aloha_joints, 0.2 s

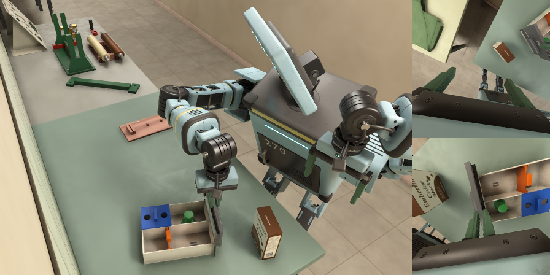R joints 128 15 -86 89 103 -97 21, 482 -19 1075, 1 0 -100, 82 -58 1, 9. L joints 1 136 63 105 138 -102 55, 362 235 1263, 0 0 -100, 0 -100 0, 110. Torso joints 424. Base. Camera 972 374 1843, -57 -51 -64, -69 72 4
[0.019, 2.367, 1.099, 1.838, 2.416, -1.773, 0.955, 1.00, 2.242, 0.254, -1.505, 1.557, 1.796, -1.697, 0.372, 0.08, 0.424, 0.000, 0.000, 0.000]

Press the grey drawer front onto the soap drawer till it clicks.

[0.019, 2.368, 1.099, 1.837, 2.416, -1.773, 0.955, 1.00, 2.242, 0.254, -1.505, 1.556, 1.797, -1.697, 0.372, 0.00, 0.424, 0.000, 0.000, 0.000]
